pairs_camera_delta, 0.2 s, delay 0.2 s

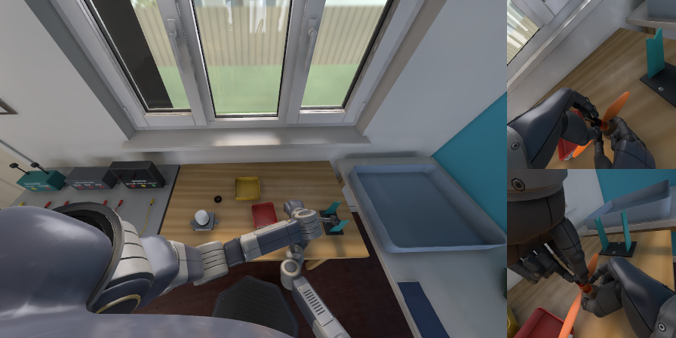R 180 245 762, -24 -30 92, 96 -22 17, 18, tips 15 23 125, 15 70 126, 7 43 74, -10 40 66, -22 40 59. L 177 206 729, 0 64 77, -1 77 -64, 13, tips 14 -28 125, 24 -57 125, 6 -56 125, -10 -43 56, -22 -42 51. Base. Camera 786, 0 -63 -78

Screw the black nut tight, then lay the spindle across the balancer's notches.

R: position x=+0 y=+0 z=-1 grip=-13 thumb thumb_x=+0 thumb_y=+9 thumb_z=+0 index index_x=+0 index_y=-10 index_z=+0 middle middle_x=+0 middle_y=+0 middle_z=+0 ring ring_x=+0 ring_y=+0 ring_z=-1 little little_x=+0 little_y=+0 little_z=+0 | L: position x=+0 y=+1 z=+1 rotation rx=+0.0 ry=+0.0 rz=+0.1 grip=-13 thumb thumb_x=+1 thumb_y=-19 thumb_z=-5 index index_x=-2 index_y=+8 index_z=-3 middle middle_x=+0 middle_y=+9 middle_z=-4 ring ring_x=+0 ring_y=+0 ring_z=+0 little little_x=+0 little_y=+0 little_z=+0 | base forward=+0 left=+0 turn_left=+0.0
